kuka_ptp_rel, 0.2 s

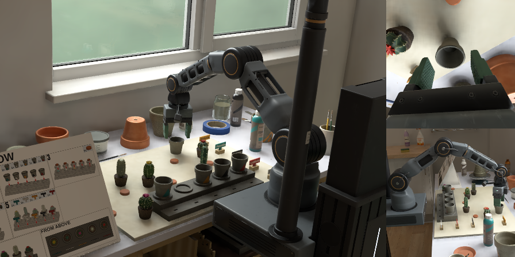R joints 4 50 72 0 58 -154, 624 -35 86, -1 0 -100, 49 87 0, 68. Torso joints 434. Base. Camera -858 1238 846, 69 -63 -35, -65 -75 7

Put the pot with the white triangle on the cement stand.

PTP_REL {A1 -0.03, A2 0.12, A3 -0.22, A4 -0.05, A5 0.26, A6 -0.02}
